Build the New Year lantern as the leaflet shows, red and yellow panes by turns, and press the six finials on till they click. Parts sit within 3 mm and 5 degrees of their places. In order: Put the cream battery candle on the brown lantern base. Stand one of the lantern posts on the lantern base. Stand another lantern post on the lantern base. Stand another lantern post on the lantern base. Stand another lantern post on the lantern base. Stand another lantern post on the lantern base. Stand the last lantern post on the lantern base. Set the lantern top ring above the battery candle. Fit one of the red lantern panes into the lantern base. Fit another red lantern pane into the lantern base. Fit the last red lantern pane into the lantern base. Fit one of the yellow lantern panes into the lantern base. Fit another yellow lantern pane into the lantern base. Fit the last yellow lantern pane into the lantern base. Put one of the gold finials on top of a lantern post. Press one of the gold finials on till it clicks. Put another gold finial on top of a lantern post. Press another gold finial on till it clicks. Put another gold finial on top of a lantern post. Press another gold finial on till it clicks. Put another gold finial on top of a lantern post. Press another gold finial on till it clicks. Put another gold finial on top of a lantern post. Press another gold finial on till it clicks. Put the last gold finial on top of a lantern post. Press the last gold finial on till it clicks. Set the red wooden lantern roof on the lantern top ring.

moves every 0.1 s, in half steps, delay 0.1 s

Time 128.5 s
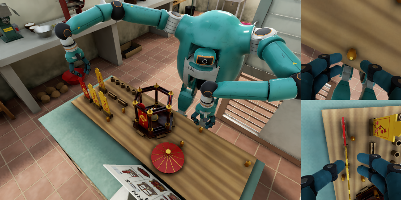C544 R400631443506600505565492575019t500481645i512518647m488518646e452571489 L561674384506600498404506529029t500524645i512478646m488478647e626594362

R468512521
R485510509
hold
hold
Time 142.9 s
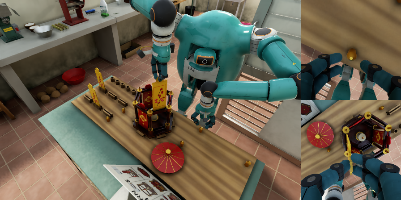C544 R506599383498600507466492594000t500492645i512508646m488508647e486548451 L561674384506600498404506529029t500524645i512478646m488478647e626594362

R502570496502500502500
R502590496
R502604498
R502600500e487534489
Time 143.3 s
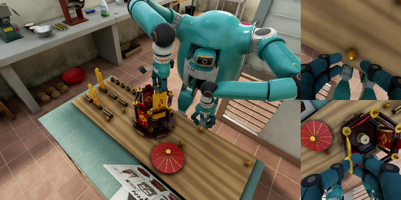C544 R506618383497600509466491594000t500492645i512508646m488508647e483555448 L561674384506600498404506529029t500524645i512478646m488478647e626594362

R500588500
R500568500
R500552500
R500538500
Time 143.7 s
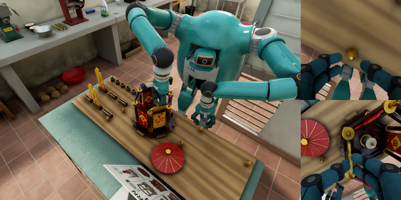C544 R507632383497600509466491594000t500492645i512508646m488508647e482560446 L561674384506600498404506529029t500524645i512478646m488478647e626594362

R500532500
R500520500
hold
hold
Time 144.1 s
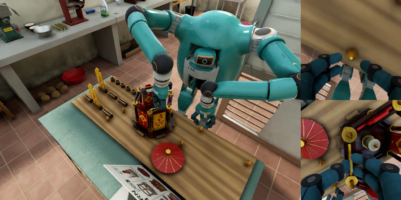C544 R507637383497600508466491594000t500492645i512508646m488508647e481563445 L561674384506600498404506529029t500524645i512478646m488478647e626594362

R500502500t500511495i500492496m500491496
Rt500504499i500497499m500497499
Rt500499500i500501500m500501500
R500498500t500498500i500502500m500502500
R500478500t500497500i500503500m500503500
R496456502t500500499i500499500m500499500
R473448514500508500500t500496500i500504500m500505500
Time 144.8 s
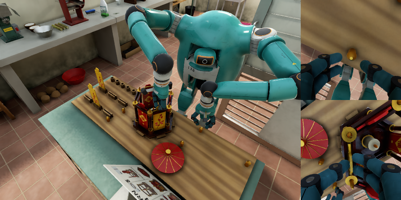C544 R507636383497600508466491594003t500490645i512510646m488510647e481563446 L561674384506600498404506529029t500524645i512478646m488478647e626594362

R444458529500518500500t500492500i500507500m500508500
R419478541500526500500
R406496549500530500500m500505500e451490561
R400504551500532500500e451494563
